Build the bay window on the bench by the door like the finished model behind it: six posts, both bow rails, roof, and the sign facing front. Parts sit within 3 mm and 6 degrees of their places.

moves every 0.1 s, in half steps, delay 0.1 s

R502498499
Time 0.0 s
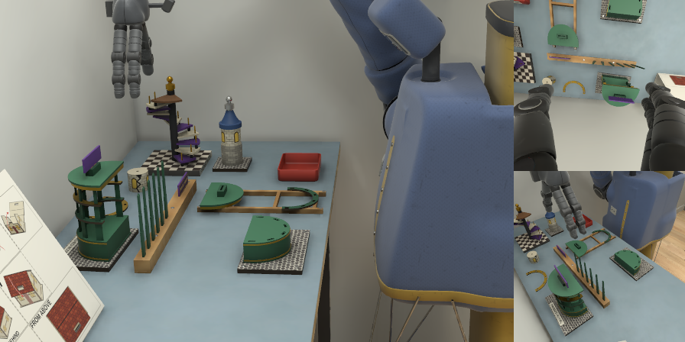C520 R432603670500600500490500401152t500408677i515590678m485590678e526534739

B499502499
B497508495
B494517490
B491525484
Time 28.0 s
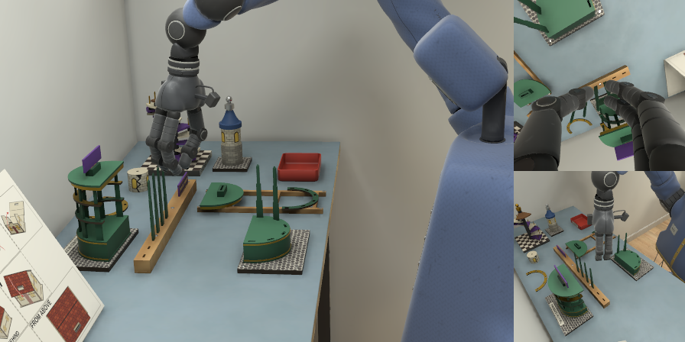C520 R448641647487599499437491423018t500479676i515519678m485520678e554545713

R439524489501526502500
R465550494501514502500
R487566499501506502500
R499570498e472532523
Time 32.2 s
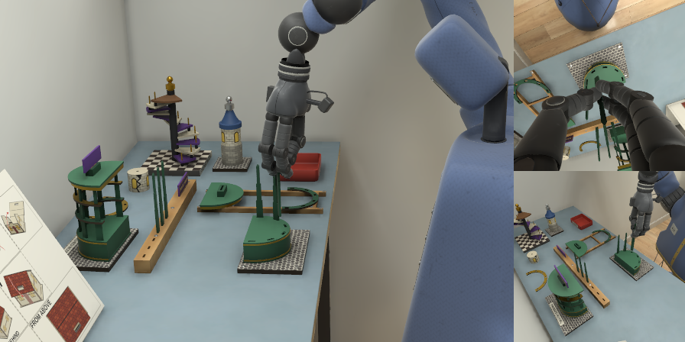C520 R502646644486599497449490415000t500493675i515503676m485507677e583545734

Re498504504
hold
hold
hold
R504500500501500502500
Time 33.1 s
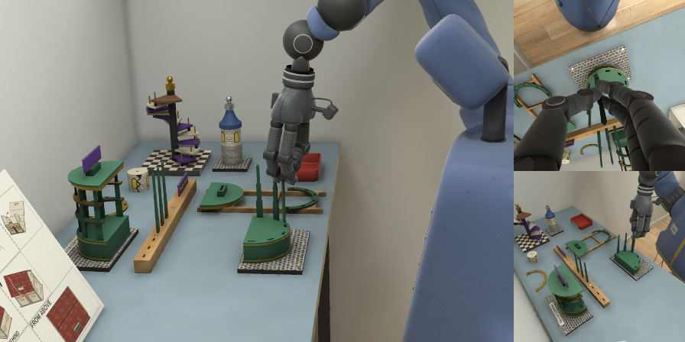C520 R504649644485599497449490415000t500493675i515503676m485507677e583546736

R502510496
R501510497
R501510497
R501506497501500502500
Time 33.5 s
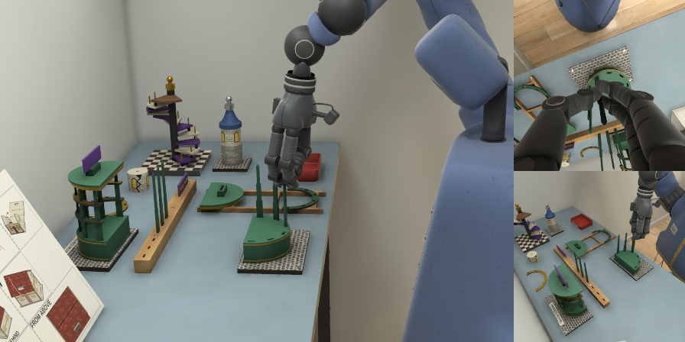C520 R505651644486599497449490415000t500493675i515503676m485507677e582547736

hold
hold
hold
hold
R501516497
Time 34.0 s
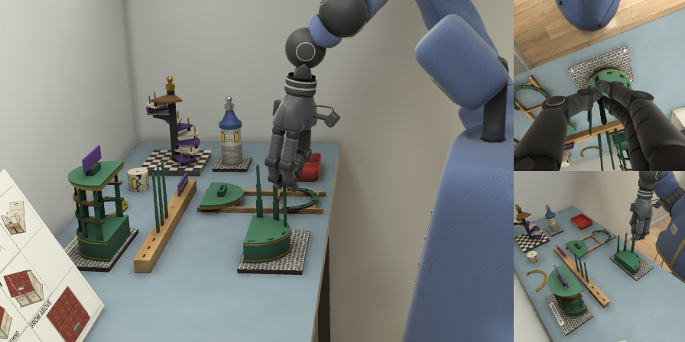C520 R505652644485599498449490414000t500493675i515503676m485507677e582547736

R501532497t500514494m500484493
R499536498
R499530498
R501516497e497504502
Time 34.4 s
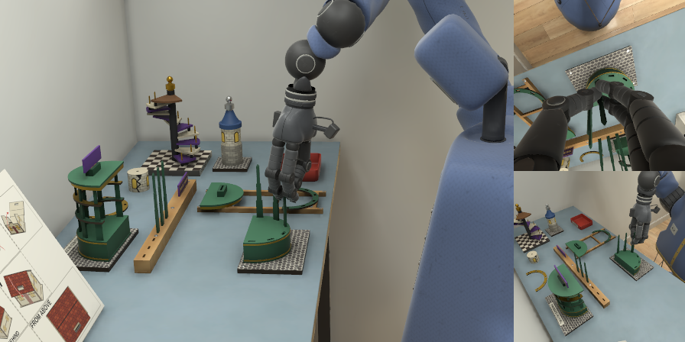C520 R504659645485599498449490414000t500493675i515503676m485507678e578549737

Re504500500
hold
hold
hold
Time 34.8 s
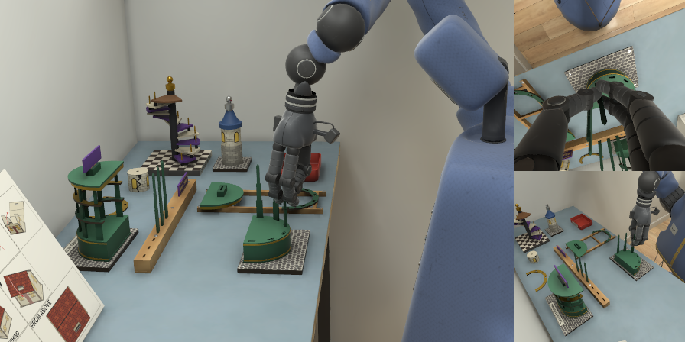C520 R505660644485599498449490414000t500493675i515503676m485507678e577549737

Rt500507497i500495498m500491496
Rt500499500i500499500m500499500
Rt500499500i500501500m500501500
Rt500498500i500503500m500503500
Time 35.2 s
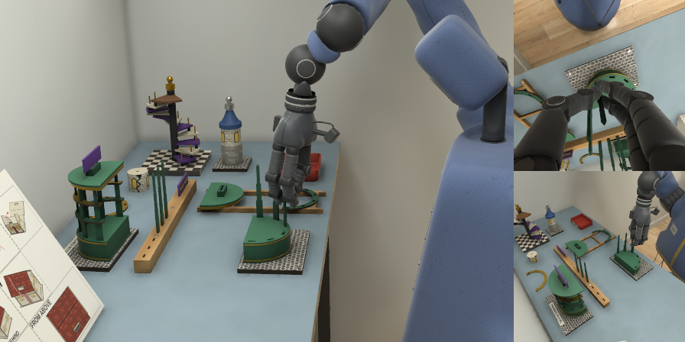C520 R505660644485599498449490414000t500491676i515504676m485508678e577549737

Rt500497500i500504500m500504500
Rt500492500i500509500m500509499
Rt500488500i500512501m500512499
Rt500491501i500511502m500508500
